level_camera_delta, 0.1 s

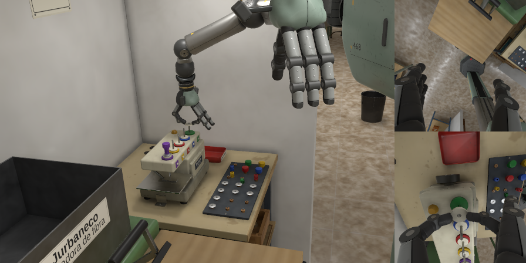R -72 589 1541, 0 100 0, 94 0 -34, 23, tips 0 -23 129, 23 90 139, 0 18 131, -23 90 139. L 140 179 624, 0 100 0, -16 0 99, 126, tips 0 76 145, 23 -74 147, 0 -74 147, -23 -74 147. Base. Camera 803, -3 37 93, 100 7 0

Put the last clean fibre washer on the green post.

R500514500500500500485t500504499i500504497m500496498r500504497 L499500500500500500500 B500500500
